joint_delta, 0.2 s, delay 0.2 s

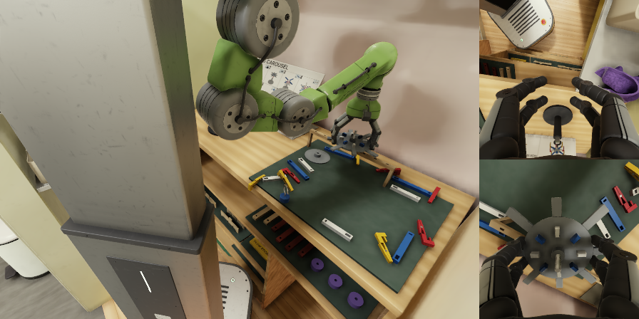R joints 52 -22 85 50 119 149 -16, 324 -512 145, -1 0 -100, 13 99 0, 99, tips 19 -59 148, 18 56 148, -18 57 147, -18 -59 147. L joints -9 -50 80 92 117 155 1, 366 139 156, 10 -6 -99, 56 83 1, 38, tips 18 27 147, 18 -27 147, -18 -27 147, -18 27 147. Torso joints 746. Base. Camera -394 -249 558, 79 13 -60, 16 -99 0

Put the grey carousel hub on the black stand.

R335538494480485525594485t499521501i501466499m501465499r501540499 L500502493504503496503500t500500500i500500500m500500500r500500500 T503 B500500500
